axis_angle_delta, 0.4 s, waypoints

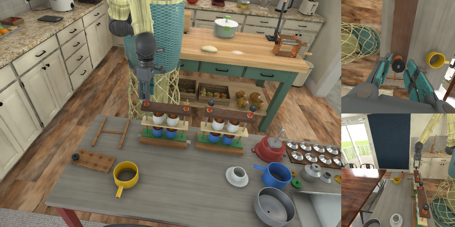R 597 -123 1135, 0 0 -100, 90 -44 0, 40. Camera 1343 -193 1674, -73 19 -66, 19 98 7

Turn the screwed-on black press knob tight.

position: 0.0 0.1 0.0; rotation: 0.01 0.00 1.00 52.0
